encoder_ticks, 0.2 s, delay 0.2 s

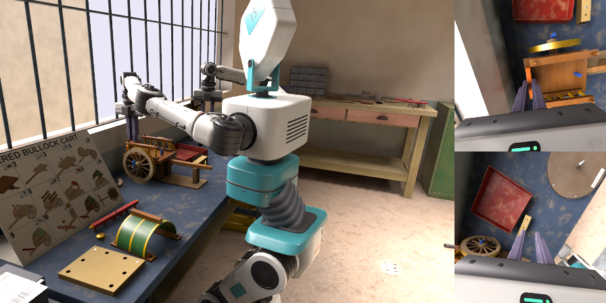R joints 110 43 -90 99 -73 101 -62, 450 -200 988, 0 0 -100, -87 -49 0, 26. L joints 102 4 -95 36 -79 97 -44, 616 98 942, 0 -1 -100, -97 -24 0, 10. Torso joints 275. Base. Camera -435 969 1334, 52 -80 -31, -83 -56 4
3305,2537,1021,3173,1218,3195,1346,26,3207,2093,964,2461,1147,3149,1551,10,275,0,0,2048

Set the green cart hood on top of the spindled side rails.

3305,2537,1021,3172,1218,3195,1346,26,3206,2094,964,2464,1147,3148,1552,26,275,0,0,2048
